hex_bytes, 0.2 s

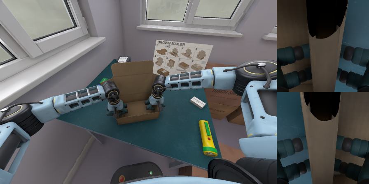R 105 529 343, -1 100 1, -98 -1 -17, 5, tips 19 -11 107, 19 10 106, -19 10 106, -19 -11 106. L -128 531 302, 1 100 1, -98 1 -17, 5, tips 19 11 106, 19 -10 105, -19 -10 105, -19 11 105. Base. Head -9 47. Camera 534, 0 73 68, 100 0 0

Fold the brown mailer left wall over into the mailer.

7FB8037FF80A811801FFF8008008008008008008008008008008008007F77FE7BB800800800FFF800800800800800800800800800800800800800800800800800
